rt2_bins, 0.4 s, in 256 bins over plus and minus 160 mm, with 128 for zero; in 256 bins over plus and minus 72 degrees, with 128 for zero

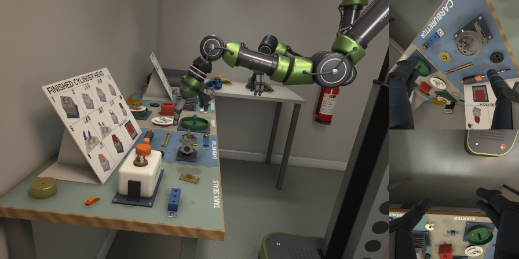R 376 -337 176, 0 0 -100, -18 98 0, 73, tips 0 -46 146, 12 45 147, -12 45 147. L 665 143 161, 3 -43 -90, 66 69 -31, 117, tips 0 66 148, 12 -67 148, -12 -68 148. Base. Camera 607 1033 426, 4 -94 -34, -99 -7 9

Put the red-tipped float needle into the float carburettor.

0 128 128 128 128 128 128 106 128 128 128 128 128 128 128 128 128 123 118 126 125 127 128 31 128 133 124 128 126 125 128 126 125 128 128 128
